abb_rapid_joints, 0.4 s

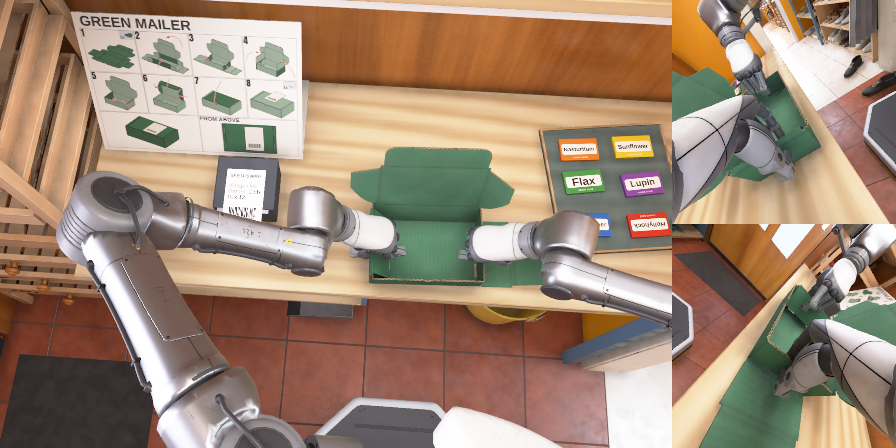R joints 38 52 -68 119 57 -43 -22, 504 -105 28, 18 1 -98, 0 100 1, 0, tips 18 43 122, 20 57 123, 7 48 68, -11 41 71. L joints 69 55 -109 118 56 -15 5, 487 100 39, 0 -4 -100, -7 100 -4, 10, tips 17 -35 121, 18 -72 123, 7 -49 68, -11 -47 60. Torso joints 816. Base. Camera 128 144 1246, 33 3 -94, 7 -100 -1
T_ROB_R: MoveAbsJ [38.0,51.6,-68.5,118.6,56.8,-43.5,-22.4], vmax, fine, tool0;
T_ROB_R: g_MoveTo 0.0;
T_ROB_R: Set_thumb [18.5,43.0,121.7];
T_ROB_R: Set_index [19.6,56.6,123.0];
T_ROB_R: Set_middle [7.1,48.1,67.7];
T_ROB_R: Set_ring [-11.4,40.6,70.8];
T_ROB_L: MoveAbsJ [69.4,55.0,-108.9,117.6,56.1,-15.0,4.9], vmax, fine, tool0;
T_ROB_L: g_MoveTo 9.5;
T_ROB_L: Set_thumb [17.2,-34.6,121.0];
T_ROB_L: Set_index [18.0,-72.2,123.1];
T_ROB_L: Set_middle [6.7,-48.5,68.2];
T_ROB_L: Set_ring [-10.8,-46.8,60.4];
Set_torso [815.7];
Set_base [0.0,0.0,0.0];

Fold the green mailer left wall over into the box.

T_ROB_R: MoveAbsJ [38.1,51.3,-68.7,117.8,57.0,-43.1,-23.0], vmax, fine, tool0;
T_ROB_R: Set_thumb [20.3,62.3,112.3];
T_ROB_R: Set_index [23.4,39.4,111.3];
T_ROB_R: Set_middle [7.1,48.2,67.6];
T_ROB_R: Set_ring [-11.4,40.5,70.8];
T_ROB_L: MoveAbsJ [69.3,54.9,-109.0,117.4,56.1,-15.1,4.9], vmax, fine, tool0;
T_ROB_L: g_MoveTo 0.0;
T_ROB_L: Set_thumb [14.2,-40.7,119.1];
T_ROB_L: Set_index [18.7,-63.2,120.7];
T_ROB_L: Set_middle [6.7,-48.5,68.1];
T_ROB_L: Set_ring [-10.7,-46.0,60.8];
Set_base [0.0,-0.1,0.0];
